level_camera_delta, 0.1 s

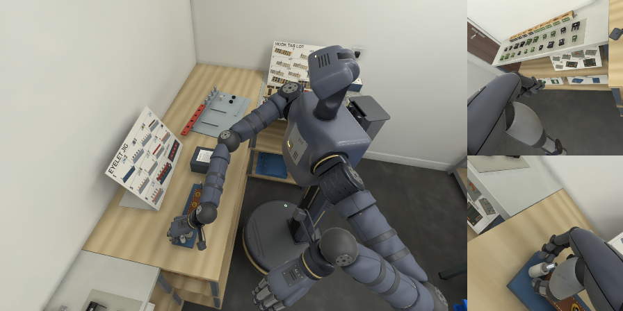R -185 938 364, -4 100 6, -100 -3 -8, 32, tips 15 24 124, 23 70 126, 6 70 125, -10 40 65, -21 38 59. L 125 674 141, 0 100 0, 91 0 42, 96, tips 15 12 123, 21 -106 124, 4 -106 125, -13 -107 122, -28 -104 102. Base. Camera 990, 2 76 65, 100 -2 0

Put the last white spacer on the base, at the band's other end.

R501492500500500500499t500499500i500500500m500500500r500500500l500501501 L500500500 B500500500
